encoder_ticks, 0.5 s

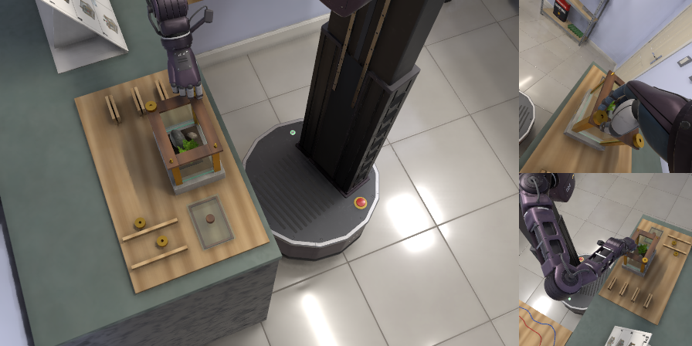R joints 68 60 -108 121 55 -29 7, 362 -117 1038, -1 0 -100, 41 91 0, 5, tips 2 27 103, 19 53 105, 6 38 58, -8 34 54, -18 33 48. Torso joints 901. Base. Camera 697 476 2066, -28 -31 -91, -77 64 2
2822,2734,820,3425,2674,1719,2127,5,2,27,103,19,53,105,6,38,58,-8,34,54,-18,33,48,901,0,0,2048

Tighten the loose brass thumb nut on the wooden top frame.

2821,2735,822,3428,2669,1716,2132,12,14,21,104,12,58,105,6,38,58,-8,34,54,-17,33,48,901,0,0,2048
